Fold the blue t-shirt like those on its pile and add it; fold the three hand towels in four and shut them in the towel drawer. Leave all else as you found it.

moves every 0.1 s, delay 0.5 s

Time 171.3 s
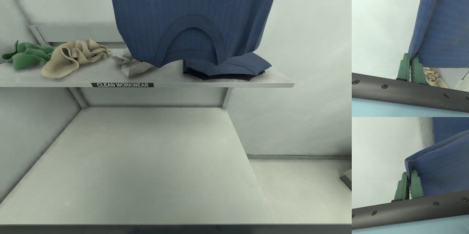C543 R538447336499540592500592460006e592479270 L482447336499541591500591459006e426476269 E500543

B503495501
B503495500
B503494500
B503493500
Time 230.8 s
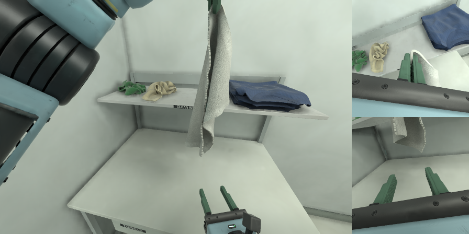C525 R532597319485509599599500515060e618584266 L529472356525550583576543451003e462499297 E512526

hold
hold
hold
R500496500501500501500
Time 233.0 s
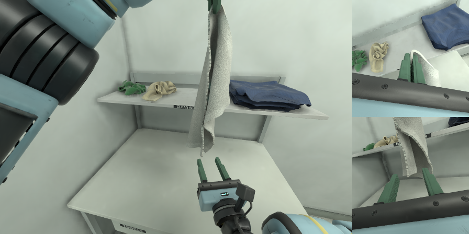C525 R528574331489488599599500511049e613576274 L529472356525550583576543451003e462498296 E512526

R500499508
R500501504
hold
hold
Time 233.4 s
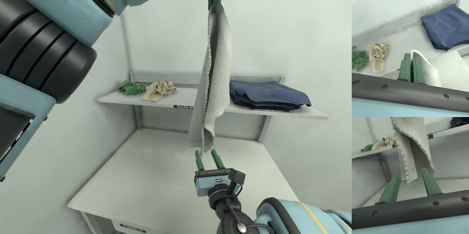C525 R528573339489488599599500511046e611574276 L529472356525550583576543451003e462498296 E512526

hold
hold
hold
R500500500500500500460
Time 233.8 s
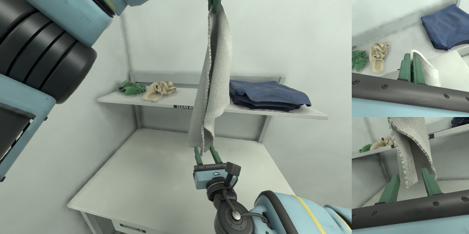C525 R527573342489488599599500511046e611574276 L529472356525550583576543451003e462498296 E512526

R500500500500500500460
R500500500500500500460
R500500500500500500469
hold
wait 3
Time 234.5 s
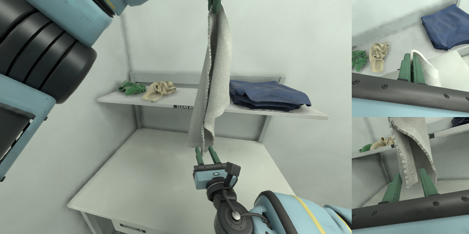C525 R527573342489488599599500511024e611574276 L529472356525550583576543451003e462498296 E512526

hold
hold
hold
hold
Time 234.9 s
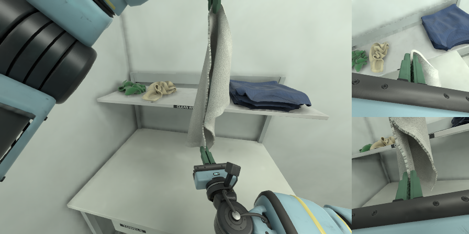C525 R527573342489488599599500511003e611574276 L529472356525550583576543451003e462498296 E512526

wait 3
R502500500500500499500 L498501500499499499500
R504500500499500498500 L497502501498498498500
R506501500498499497500 L495504501498498497500
R508501499498499497500 L494505501498497496500
R509501499498499496500 L493505501497497495500
R510501500498499495500 L492506501496497495500
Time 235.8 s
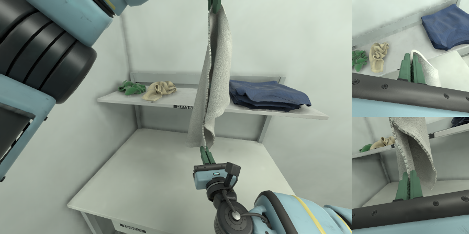C525 R528573342489488599599500511003e611574276 L529472356525550583576543451003e462498296 E512526

R511501499498499495500 L490508502495496494500
R512501499497499494500e514488492 L490509502494496493500
R514501500497498494500e515485491 L489509502494496493500
R515501499497498493500 L488510501494495492500
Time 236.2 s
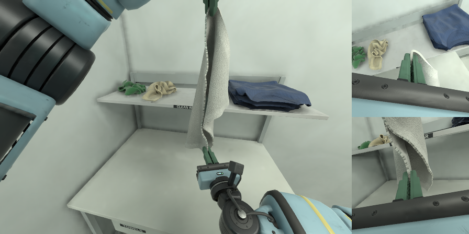C525 R530574342487490599599497512003e614573274 L527474356525552582579538452003e460499298 E512526

R515502498496498492500 L488513501493494492500
R516501499496498492500 L487513501493494491500
R517502499496498492500 L487515502493494490500
R517502498496498491500 L485516503492494490500
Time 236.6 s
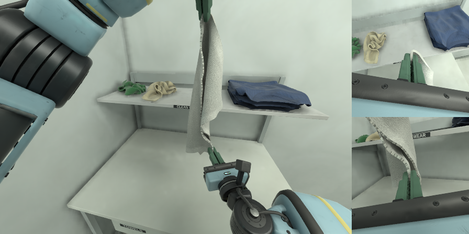C525 R536574342485496599598488515003e621567270 L522477357526556579585526454003e455502301 E512526

R517502498496498491500e514482485 L485516502491494490500
R518502498495497490500 L485518501491493489500
R518501498495497490500 L485519501491493489500
R517503498495498490500 L486521502491493489500e479514507
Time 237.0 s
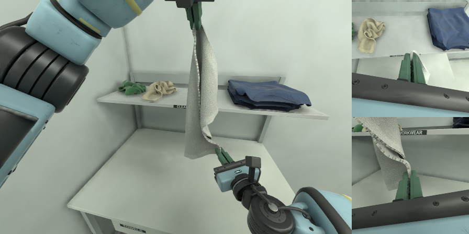C525 R543575341482503598596478519003e628562264 L517483357527560576591509460003e450507305 E512526

R517502498495498489500 L486521501491492488500e475512505
R516502497494497489500 L485522501490492487500e477516506
R516502497494497489500 L486523501490493487500e478518506
R515502498495497489500 L487523501490493488500e475516503
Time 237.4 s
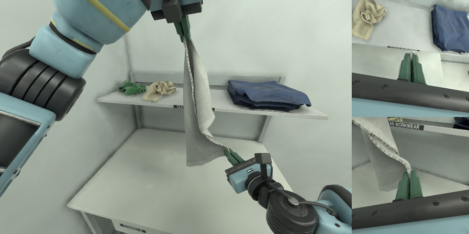C525 R550576341479511597591467523003e633556259 L511490358529564571595492469003e445512309 E512526

R514501498495497489500 L487524501490492488500e478518503
R513502498494497489500 L487526501490492487500e481524505
R512502498494497489500 L488526501490492487500e481525504
R512501497494498488500 L488526500490492487500
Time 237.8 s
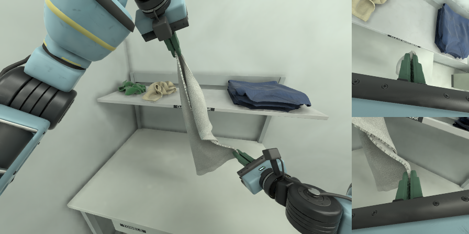C525 R558577339478524595583453531003e638548250 L504501359534568565594468484003e433521312 E512526

R511499496495498489500 L488526498490493488500
R511500496495497489500 L488528497490493488500
R511500496495497489500 L489529497491492488500
R510499495495497489500e498482494 L489529496491492488500
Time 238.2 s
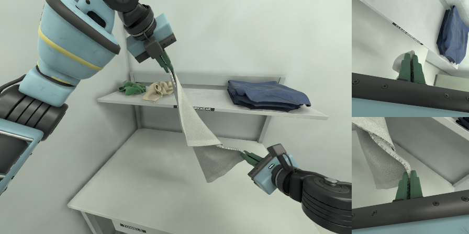C525 R564578339478533592574444538003e640543247 L499510359539570559588452499003e426528314 E512526

R509498495495497490500 L490529496491493488500
R508497495495498490500 L490529495491493489500
R508498494495498490500 L490530495491493489500
R508497494495498490500 L491529494492494489500
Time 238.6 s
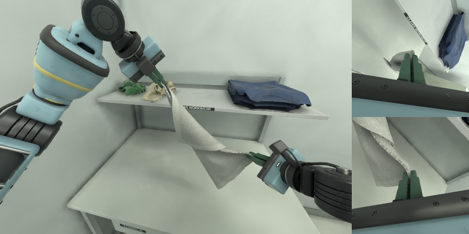C525 R570578337482545587560435547003e640535242 L493524358547570553574436519003e415543314 E512526

R507497494495498491500e499492496 L492528494492494490500e484529489
R506497495496498491500e500497497 L492527494492494490500e486527489
R506497495496498492500e500496498 L493527494492494491500
R505497494496498492500 L493526494493495492500
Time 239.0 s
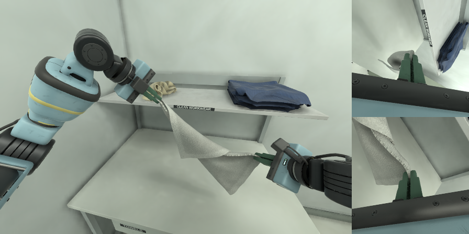C525 R574577335486554583547430554003e640528240 L488537356553568550559428536003e406556311 E512526

R504496495497498492500 L494523494494495492500
R503498495496498493500e499497500 L494524494494495492500
R503497496497498493500 L495522495494495492500
R503497496497499494500e501500500 L495520496495496493500
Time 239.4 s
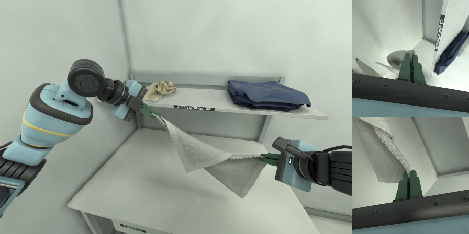C525 R577576332491561579535428560003e639525239 L485550353559565547543425550003e399567305 E512526

R503497496498499495500e499499500 L496517496496497494500
R502498497498499495500 L496516496496497495500
R501499497498499495500 L498515496496497496500
R501496498498499496500 L497510497497497496500
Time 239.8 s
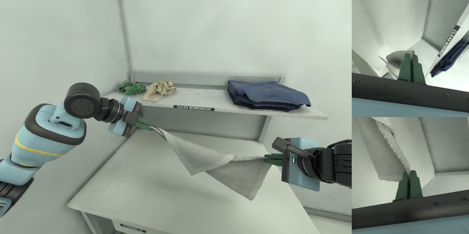C525 R579574330496566575525428565003e639523238 L482560350564562546529426560003e393576298 E512526

R501499498498499497500 L498511497497498497500
R501499498499499498500 L498508498498498498500
L499504500
hold
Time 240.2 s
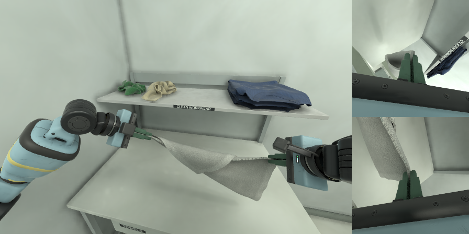C525 R579573328500569573519429567003e638522238 L481567348566560545521428566003e389579294 E512526

hold
hold
L500500500500500499500 E499502
E489516
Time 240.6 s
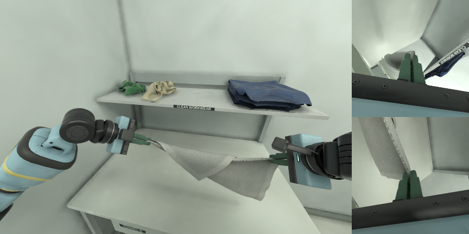C525 R580572327502570571514429569003e638521238 L480572347568558545515429569003e387582290 E512526

E473540
E459561
E456565
E468548
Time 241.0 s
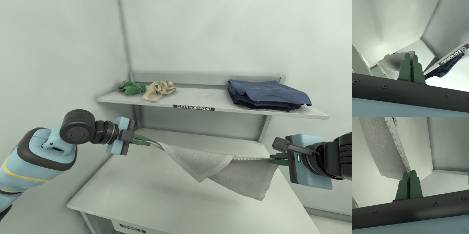C525 R580572327502570571514429569003e638521238 L480572347568558545515429569003e387582290 E512526

hold
hold
hold
hold
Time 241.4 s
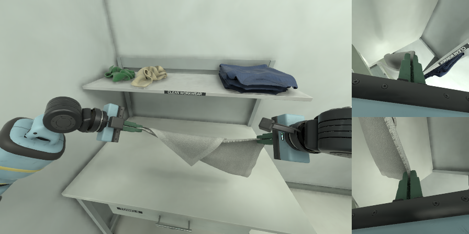C535 R568568337493570571506429570003e636517255 L466568345562558553506429570003e380579276 E505536

hold
hold
hold
hold
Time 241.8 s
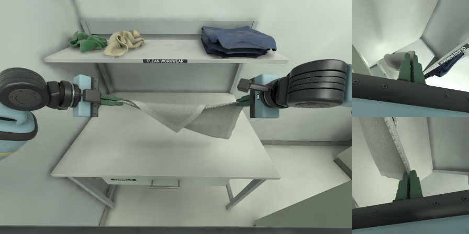C543 R558566343487570570500429571003e633514268 L456566342557558558500429571003e377576267 E500543

hold
hold
hold
hold
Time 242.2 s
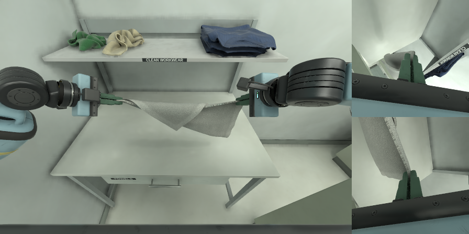C543 R558566343487570570500429571003e633514268 L456566342557558558500429571003e377576267 E500543

hold
hold
hold
hold
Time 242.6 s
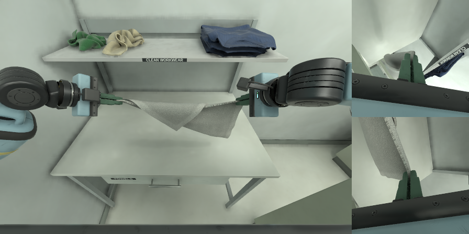C543 R558566343487570570500429571003e633514268 L456566342557558558500429571003e377576267 E500543

hold
R499504500500501501500 L501496501500500501500
R498508500500501502500 L502491502499500502500
R497512500500502504500 L504487504499499503500
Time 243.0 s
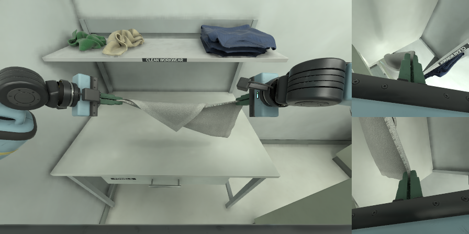C543 R558566343487570570500429571003e633514268 L456566342557558558500429571003e377576267 E500543

R496515500500502505500 L507484505500499503500
R494518499500502507500 L508480506500500504500
R492520499500503508500 L509477507500500505500
R490522499500504509500 L511474508500500505500
